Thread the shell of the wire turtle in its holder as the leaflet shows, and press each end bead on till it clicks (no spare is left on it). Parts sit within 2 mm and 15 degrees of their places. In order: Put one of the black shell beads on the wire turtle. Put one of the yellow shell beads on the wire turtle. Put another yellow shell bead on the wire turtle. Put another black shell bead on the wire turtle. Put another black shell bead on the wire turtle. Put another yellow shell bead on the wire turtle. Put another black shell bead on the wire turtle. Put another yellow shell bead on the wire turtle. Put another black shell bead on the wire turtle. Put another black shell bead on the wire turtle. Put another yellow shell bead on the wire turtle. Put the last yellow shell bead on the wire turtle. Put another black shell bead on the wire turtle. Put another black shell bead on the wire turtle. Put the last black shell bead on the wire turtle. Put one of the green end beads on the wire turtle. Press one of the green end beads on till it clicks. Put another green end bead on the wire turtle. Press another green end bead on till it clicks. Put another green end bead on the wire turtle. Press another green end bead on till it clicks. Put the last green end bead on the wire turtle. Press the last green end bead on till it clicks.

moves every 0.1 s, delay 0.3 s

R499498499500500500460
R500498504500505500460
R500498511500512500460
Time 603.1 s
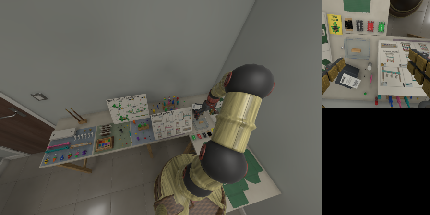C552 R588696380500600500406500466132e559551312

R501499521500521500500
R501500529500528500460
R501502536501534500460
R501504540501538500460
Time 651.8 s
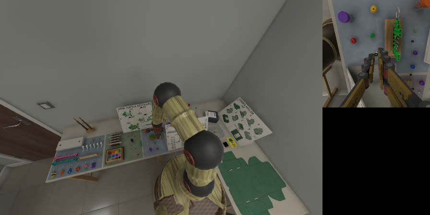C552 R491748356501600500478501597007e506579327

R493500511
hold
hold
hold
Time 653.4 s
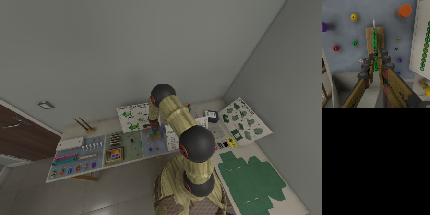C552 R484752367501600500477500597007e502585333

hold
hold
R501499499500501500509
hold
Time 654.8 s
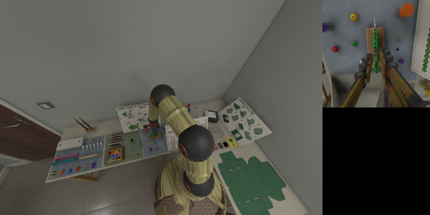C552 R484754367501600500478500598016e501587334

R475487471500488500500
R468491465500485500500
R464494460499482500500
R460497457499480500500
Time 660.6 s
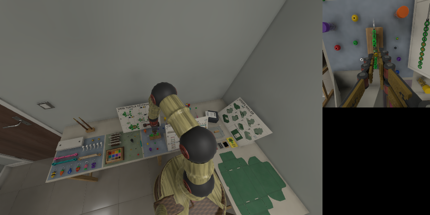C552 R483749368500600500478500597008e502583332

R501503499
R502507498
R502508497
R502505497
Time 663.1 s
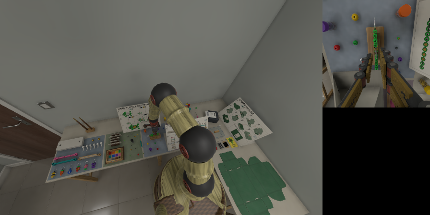C552 R484750368501600500477500597016e503583332

R545510539500490500500
R548518531500490500500
R547525522500492500500
R539531512501494499500
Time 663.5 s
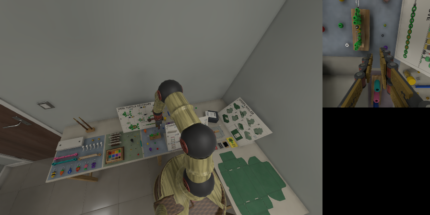C552 R494748384500600500467500594016e511585339

R528534506501495499500
R516531502
R508524500
R503514499
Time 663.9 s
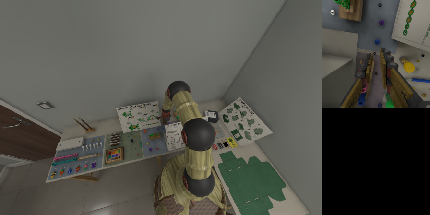C552 R511758394500600499456501590016e521595348

hold
R500499499
hold
hold
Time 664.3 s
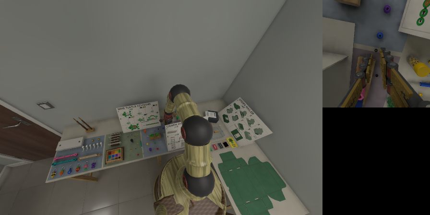C552 R516769394501600499454501589016e523603352

hold
hold
R499498499
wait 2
R500499499
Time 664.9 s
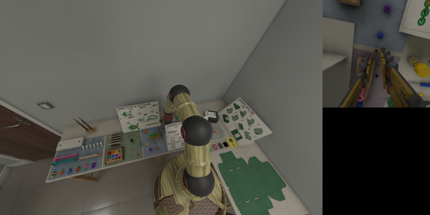C552 R516769395501600499454501589016e523604352

hold
hold
R500506498
R500512497
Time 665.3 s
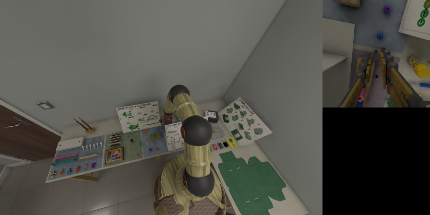C552 R516769395501600500454501589016e523604352

R500513497
R500508499
hold
R501501498501500500491
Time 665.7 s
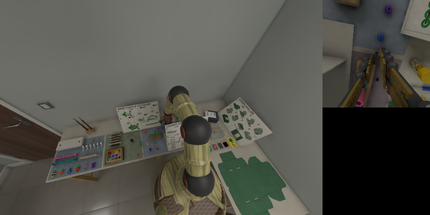C552 R515772394501600499454501589016e522606353

hold
hold
hold
hold
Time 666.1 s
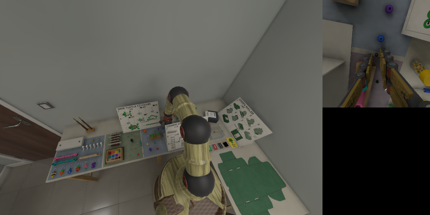C552 R515774394501600500454500589016e522608354

hold
R501500498
hold
R501500498499500500497
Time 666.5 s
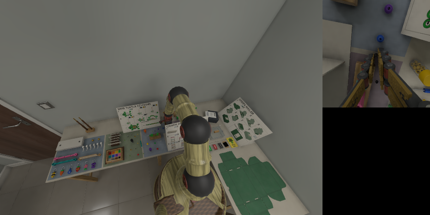C552 R515774394501600500454500589008e522608354

hold
hold
hold
hold
hold
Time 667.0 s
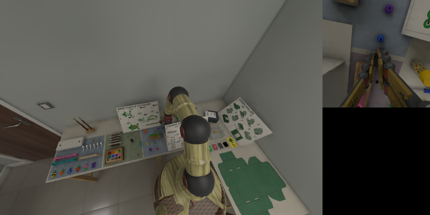C552 R515774394500600500454501589008e523608354

R500489498
R498478498
R492464499501501500500
R486458495500502500500
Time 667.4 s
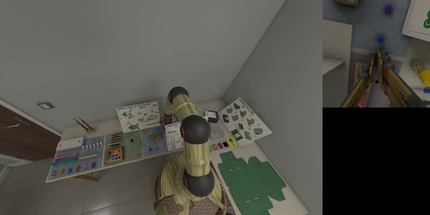C552 R515774394501600500454501589007e523608354

R474455491500504500500
R464459486500506500500
R456469478499508500500
R455480471499510500500
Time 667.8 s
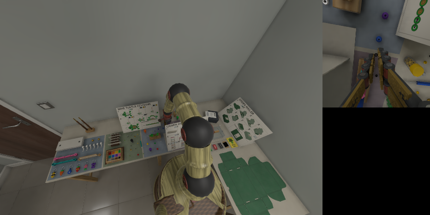C552 R512762393500600500455500589007e521598349

R460490465499510500500
R467495463500509500500
R475498464499507501500
R482500467499506501500
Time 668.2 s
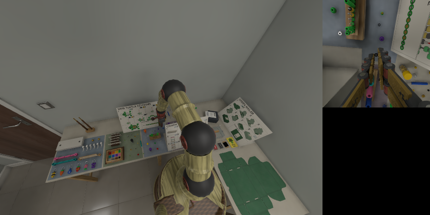C552 R496749386501600500465500594007e512586341

R490501474499505501500
R494501482
R498500491500502501500
hold
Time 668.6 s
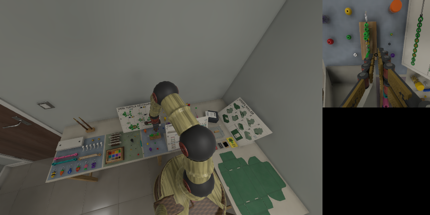C552 R485748372501600500475500597007e504583334

hold
hold
hold
hold
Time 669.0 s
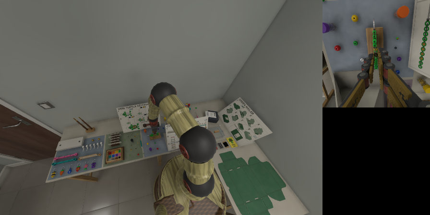C552 R483749367501600500479500598007e502583332

R502498499
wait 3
R501503499
R501507499
R502507498
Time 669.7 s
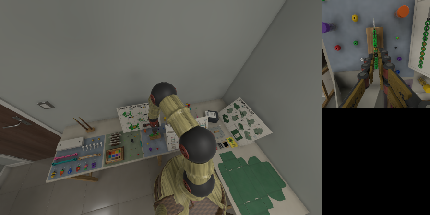C552 R484749367501600500479500598007e502583332

R502504498
R502504498
R501505499
R501503499
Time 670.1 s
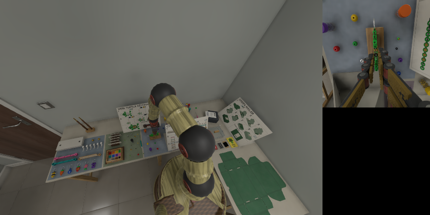C552 R484752367501600500479500598007e502585333

hold
hold
R502501499500500500509
hold
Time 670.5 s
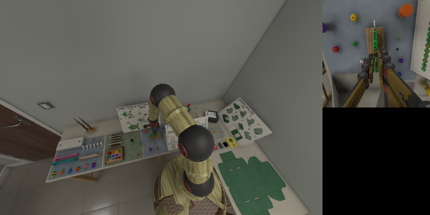C552 R484753367501600500478500598007e501586334

hold
hold
hold
hold
R501493499
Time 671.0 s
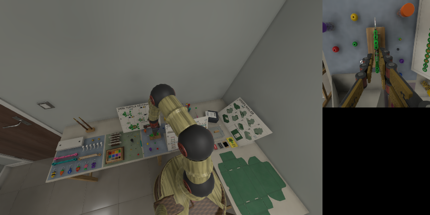C552 R484754367501600500478500598016e501587334

R501485499
R491480497
R476482490
R460489484
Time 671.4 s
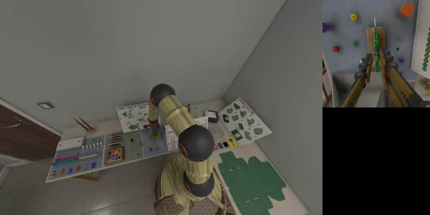C552 R484753367501600500478500598016e501586333

R451495480
R445502479
R440509477
R442518477
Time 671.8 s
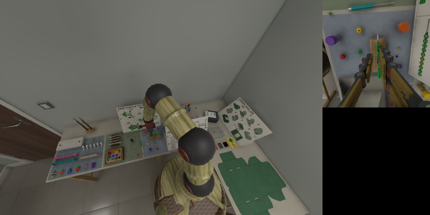C552 R472747363501600500478500598016e496582328

R449526479
R461532483
R473535489
R485533493
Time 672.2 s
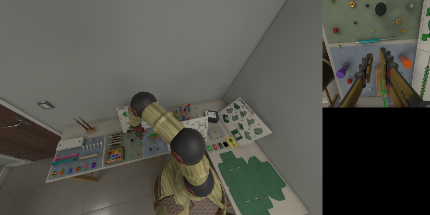C552 R449752354502600500478500598016e482587322

R494525497
R500515499
hold
R502500499
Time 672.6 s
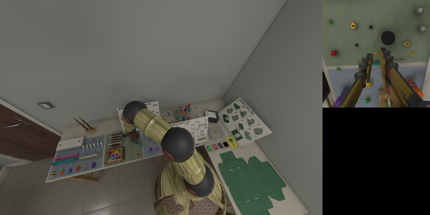C552 R439766350502600500478500598016e472600321

hold
hold
R501505500
R501511500
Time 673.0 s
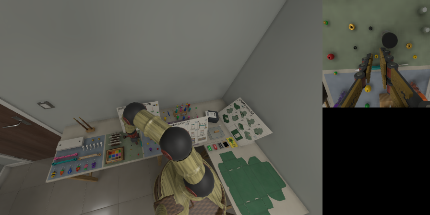C552 R439769350501600500478500598016e471603322

R502512499
R501508499
hold
R501501499500500500492
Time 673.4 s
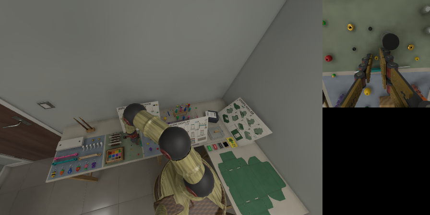C552 R439772350501600500478500598016e470606323

hold
hold
hold
R502501498500499500495
